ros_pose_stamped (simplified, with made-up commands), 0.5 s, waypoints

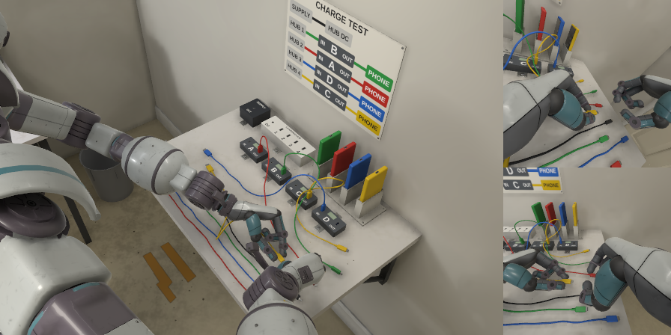R 508 -279 880, 14 48 -86, 96 -29 -1, 10, tips 24 37 133, 26 80 136, 9 54 93. L 526 -202 848, -16 -84 -52, -99 16 5, 0, tips 25 -43 153, 24 -70 155, 9 -54 83. Base. Camera 73 -696 1882, 41 55 -73, 80 -60 0
right_pose: {position: {x: 0.5081, y: -0.2791, z: 0.8799}, orientation: {x: -0.775, y: -0.576, z: -0.207, w: 0.157}}
right_gripper: {position: 0.0097}
right_thumb: {thumb_x: 0.0241, thumb_y: 0.0367, thumb_z: 0.1335}
right_index: {index_x: 0.0261, index_y: 0.0796, index_z: 0.1359}
right_middle: {middle_x: 0.0088, middle_y: 0.0539, middle_z: 0.0931}
left_pose: {position: {x: 0.5258, y: -0.2019, z: 0.8484}, orientation: {x: 0.572, y: -0.656, z: 0.302, w: 0.388}}
left_gripper: {position: 0.0000}
left_thumb: {thumb_x: 0.0248, thumb_y: -0.0433, thumb_z: 0.1535}
left_index: {index_x: 0.0242, index_y: -0.0704, index_z: 0.1552}
left_middle: {middle_x: 0.0086, middle_y: -0.0545, middle_z: 0.0830}
base: {forward: 0.0000, left: 0.0000, turn_left: 0.000}

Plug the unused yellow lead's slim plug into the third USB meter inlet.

right_pose: {position: {x: 0.5083, y: -0.2791, z: 0.8808}, orientation: {x: -0.775, y: -0.576, z: -0.208, w: 0.157}}
right_gripper: {position: 0.0102}
right_thumb: {thumb_x: 0.0243, thumb_y: 0.0361, thumb_z: 0.1336}
right_index: {index_x: 0.0261, index_y: 0.0796, index_z: 0.1358}
right_middle: {middle_x: 0.0088, middle_y: 0.0540, middle_z: 0.0932}
left_pose: {position: {x: 0.5788, y: -0.1327, z: 0.9714}, orientation: {x: 0.645, y: -0.734, z: 0.118, w: 0.178}}
left_thumb: {thumb_x: 0.0281, thumb_y: -0.0598, thumb_z: 0.1482}
left_index: {index_x: 0.0271, index_y: -0.0527, index_z: 0.1489}
base: {forward: 0.0000, left: 0.0002, turn_left: 0.000}
